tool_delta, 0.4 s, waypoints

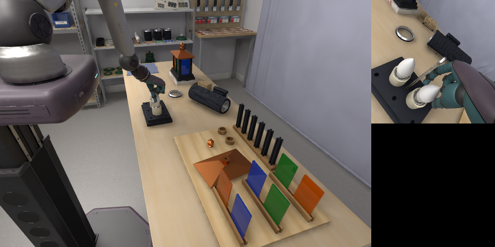R -141 454 888, 1 100 3, 76 -3 65, 8, tips -4 31 125, 33 63 125, 7 45 70, -10 42 61, -22 41 56. Base. Camera 578, 0 56 83, 100 -1 0

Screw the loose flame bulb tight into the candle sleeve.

R500500500500500500492t511507500i493492498m500500499r500500500l501500499 B500500500
